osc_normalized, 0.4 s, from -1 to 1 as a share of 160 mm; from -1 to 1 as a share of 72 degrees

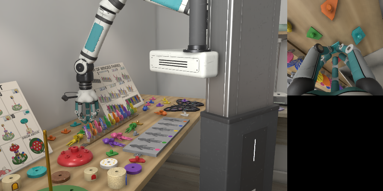R 484 348 40, 0 0 -100, 50 -87 0, 21, tips 0 -19 146, 18 -6 147, 11 15 146, -11 15 147, -18 -6 146. Base. Camera -652 801 407, 81 -55 -21, -57 -82 -2

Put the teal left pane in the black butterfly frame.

[0.000, 0.000, -0.112, 0.000, 0.000, 0.000, 0.85, 0.000, 0.032, 0.001, -0.033, 0.013, -0.001, -0.019, -0.020, 0.000, 0.018, -0.026, 0.002, 0.026, 0.013, 0.000, 0.000, 0.000, 0.000]
